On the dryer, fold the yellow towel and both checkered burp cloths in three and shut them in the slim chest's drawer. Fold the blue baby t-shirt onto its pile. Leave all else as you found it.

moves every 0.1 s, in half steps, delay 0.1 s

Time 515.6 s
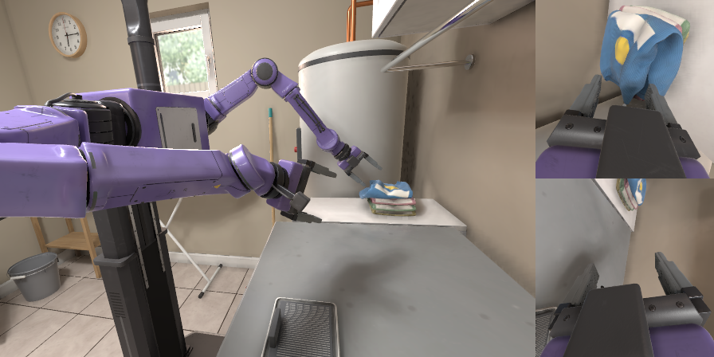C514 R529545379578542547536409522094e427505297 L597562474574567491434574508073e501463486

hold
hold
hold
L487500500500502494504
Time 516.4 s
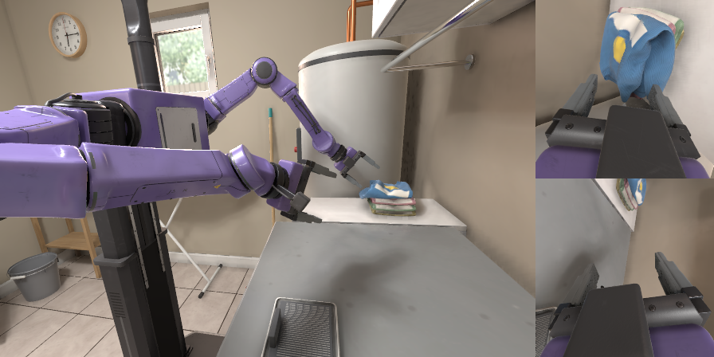C514 R529545379578542547536409522094e427505297 L592563475578561488440579510091e500461489

L449542502492514462503e521540535
L465556498492512462500e534566520
L485562496492510464500e539584509
L504556493492506469500e535584500
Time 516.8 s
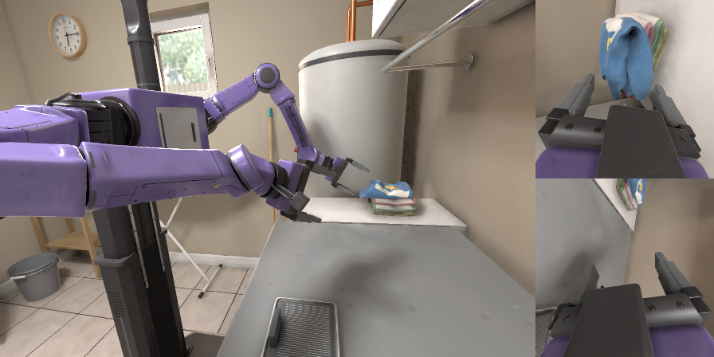C514 R529545379578542547536409522094e427505297 L586571475588543480458590510094e504469493

L521544492495504476500
L534526489496502484500
L545512488
L545502488
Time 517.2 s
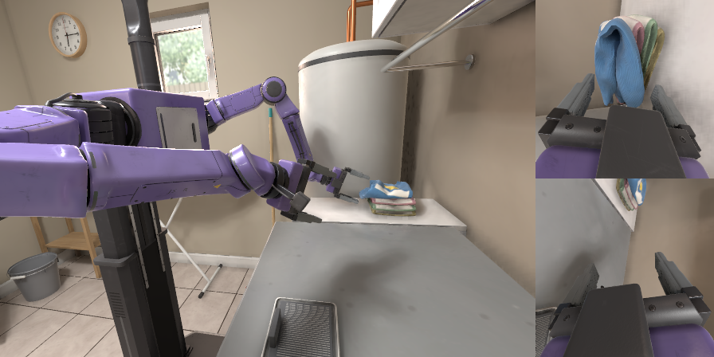C514 R529545379578542547536409522094e427505297 L591575473591534478467594508094e508479492

L542496491499500502500
L533490493
L524490495
hold
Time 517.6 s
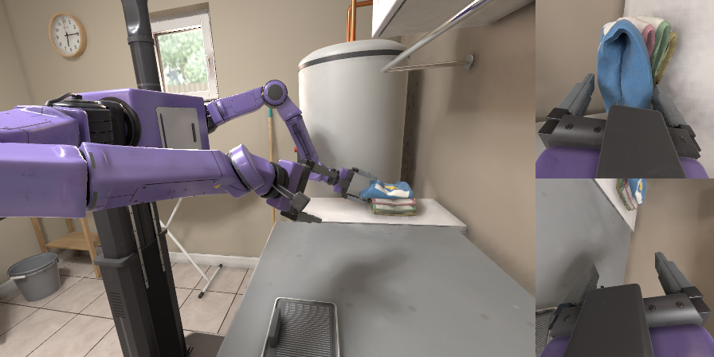C514 R529545379578542547536409522094e427505297 L597574472591535478466594508094e509480492

hold
hold
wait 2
L502500501501500502500
L502502499503500505493
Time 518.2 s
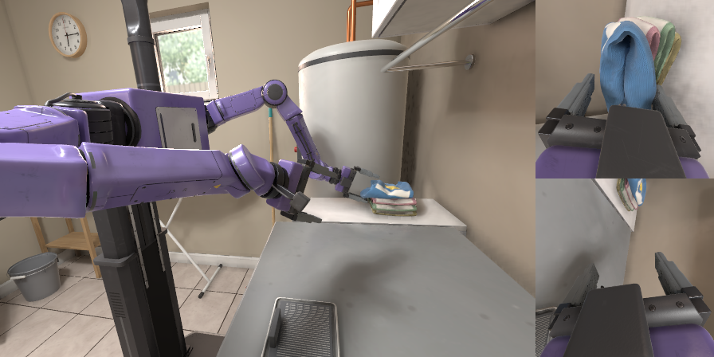C514 R529545379578542547536409522094e427505297 L597574472591535478466594508094e508480492

L504506499504500509500
L504508499503500511490
L504510499502500513500
L504510499504500516494
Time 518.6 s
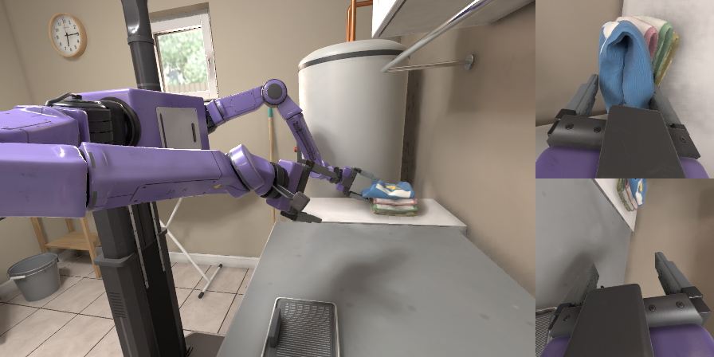C514 R529545379578542547536409522094e427505297 L598575472589540479461591510082e508479492

L504510499504500516500
L504508499504500516494
L502508499504500516500
L502510499504500516490
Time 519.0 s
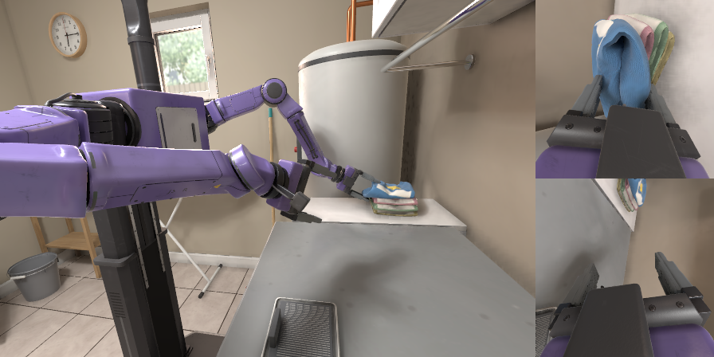C514 R529545379578542547536409522094e427505297 L598576472586547480454588511070e508478491

L500512500504500516490
L498514499504500516497
L498512501502500513500
L498510501503500511500
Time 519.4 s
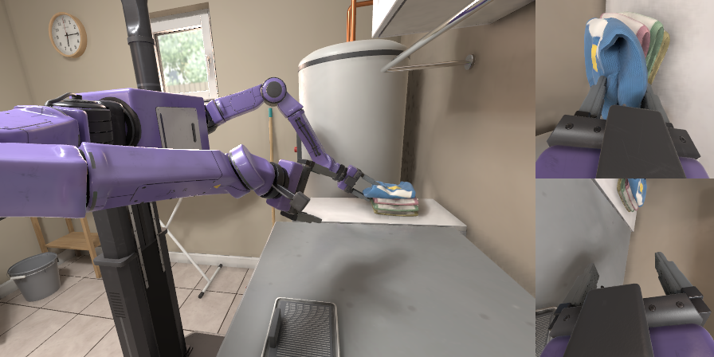C514 R529545379578542547536409522094e427505297 L598578472582554481447584512057e508478491

L498508501
hold
hold
hold
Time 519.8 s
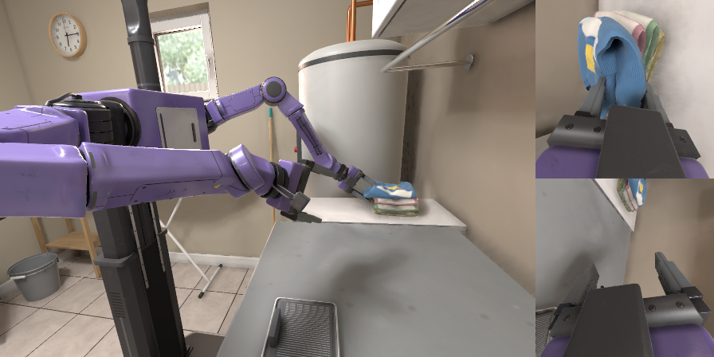C514 R529545379578542547536409522094e427505297 L598579472580557481444582513057e508478491

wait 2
L500498500499500498495
L500498500499500496490e500502506
L502496501498500491490
L502496501497500489500
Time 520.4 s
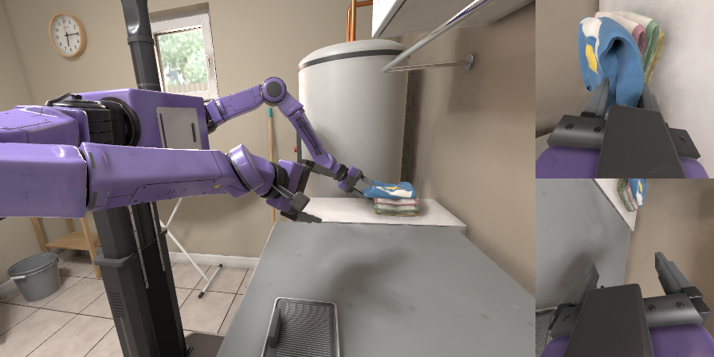C514 R529545379578542547536409522094e427505297 L598578472581556481446583513043e508478492

L502496501496500486500
L502496499496500484497
L502496499496500484500
L500498500497500482500
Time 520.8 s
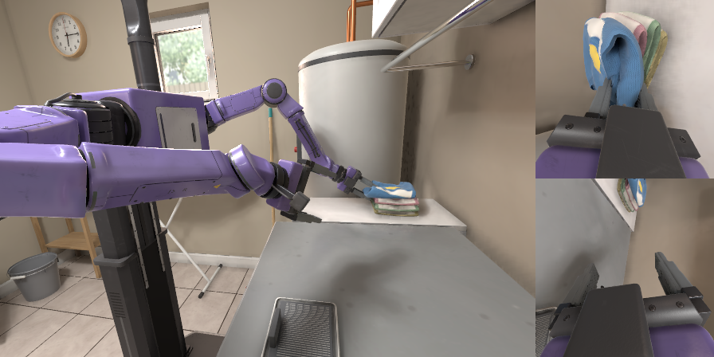C514 R529545379578542547536409522094e427505297 L598578472585548480453588511040e508480492

L500498500497500482500
L498500501497500482497
L496500501496500484496
L496502501496500484500
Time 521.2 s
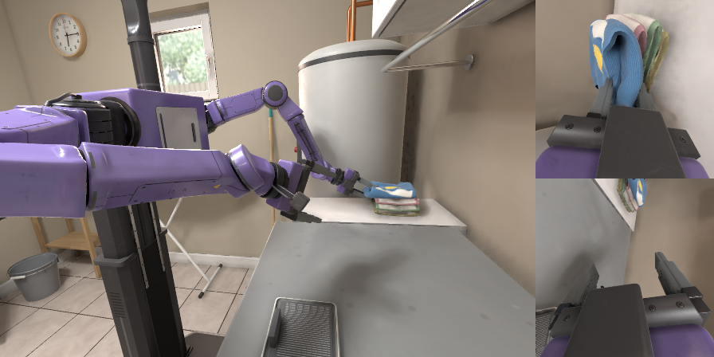C514 R529545379578542547536409522094e427505297 L598578472589541479460591510036e509482491

L496502501496500486500
L495502503497500489500
hold
L498500501
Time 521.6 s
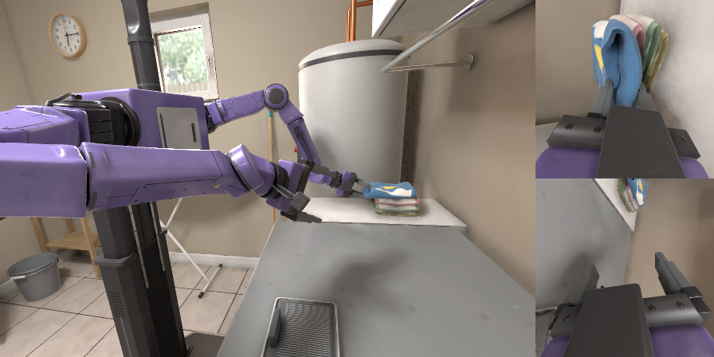C514 R529545379578542547536409522094e427505297 L598578472591535479466594508036e510484491

hold
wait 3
L500500500499500498500
L498502499498500493500
L498502499498500487500
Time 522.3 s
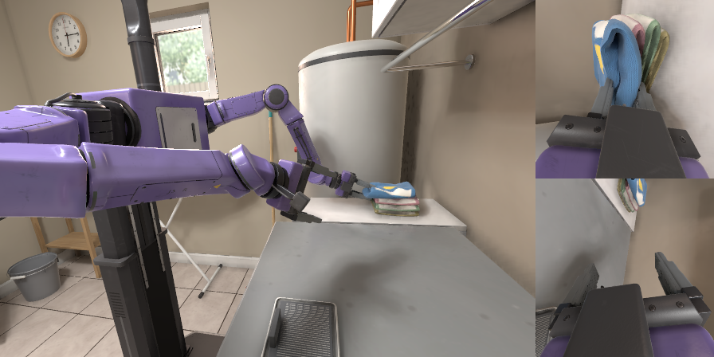C514 R529545379578542547536409522094e427505297 L597578472592534478467594508036e510484491

L498502501497500482500
L498500501495500480500
L496500501493500479500
L496500501493500479500
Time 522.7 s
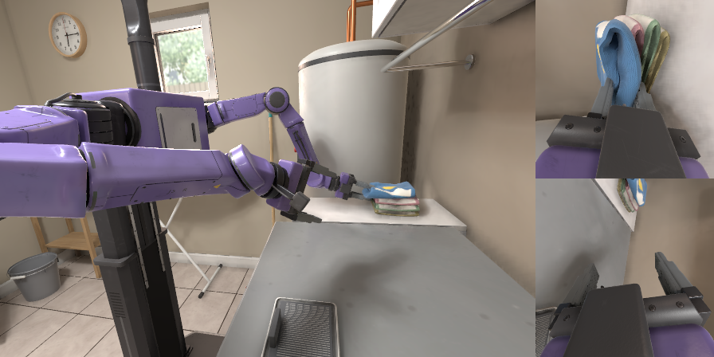C514 R529545379578542547536409522094e427505297 L597578472594524478476597506036e510488490

L496502501493500479500
L496502501495500482500
L496500501496500484500
hold
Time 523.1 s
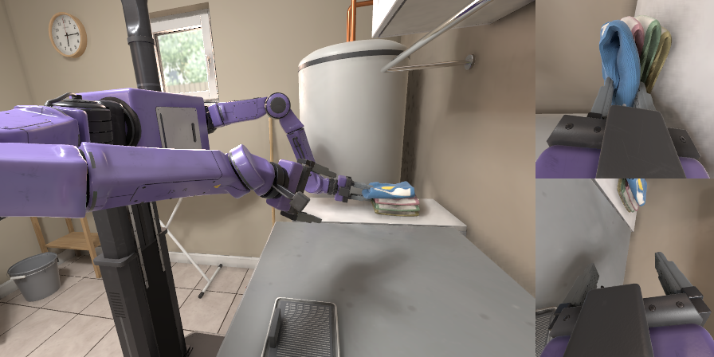C514 R529545379578542547536409522094e427505297 L596578472596515477485599503036e511493489

hold
hold
hold
hold
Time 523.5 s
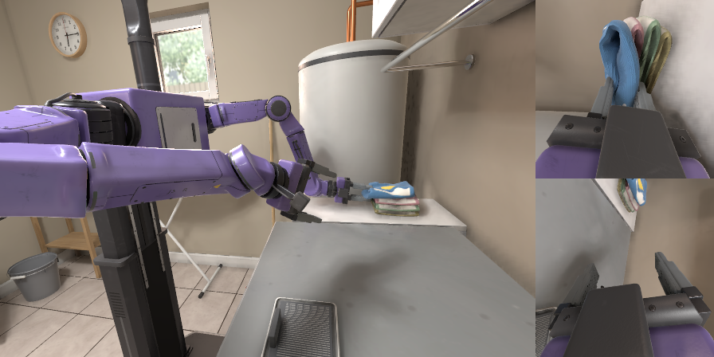C514 R529545379578542547536409522094e427505297 L596578472597512477488599503036e511494489

L500498500500500500507
L500496500501500502520e500494506
L502492499e499488512
L502488499501500504506e499484512
L504490499502500509500e498480506
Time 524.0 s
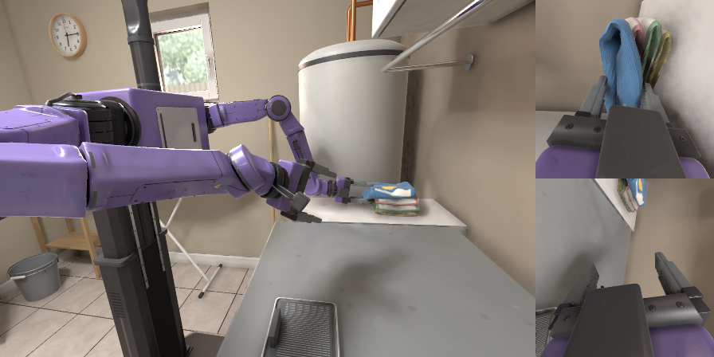C514 R529545379578542547536409522094e427505297 L596577472597513477488599503062e511493490

L504494499502500513503e496474505
L509496498505500518500
L509500498506500523500
L509502498506500523500
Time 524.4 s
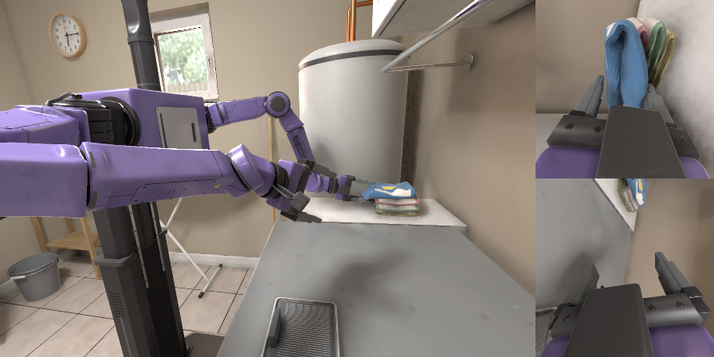C514 R529545379578542547536409522094e427505297 L597576472595521478480598505065e510489490

L507504498505500524500
L506504500505500524500
L504506499505500524490
L504510501505500524500
